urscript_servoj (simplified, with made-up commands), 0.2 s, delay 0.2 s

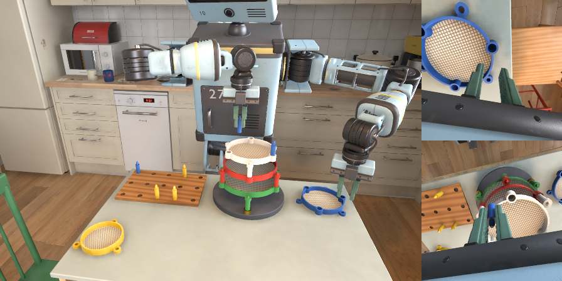R joints 113 8 -85 112 -80 93 -77, 311 34 343, 0 0 -100, -1 100 0, 12. L joints 97 70 -101 112 81 -74 24, 401 374 161, 0 0 -100, 34 94 0, 26. Torso joints 488. Base. Camera 1178 65 673, -90 -13 -41, -14 99 0
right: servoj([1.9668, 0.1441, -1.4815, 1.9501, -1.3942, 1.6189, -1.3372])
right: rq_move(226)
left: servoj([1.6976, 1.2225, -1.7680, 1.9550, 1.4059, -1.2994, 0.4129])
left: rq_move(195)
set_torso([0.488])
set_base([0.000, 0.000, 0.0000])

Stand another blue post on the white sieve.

right: servoj([1.9734, 0.0310, -1.5032, 1.8372, -1.4050, 1.5967, -1.3405])
right: rq_move(255)
left: servoj([1.6953, 1.2210, -1.7693, 1.9535, 1.4056, -1.2976, 0.4129])
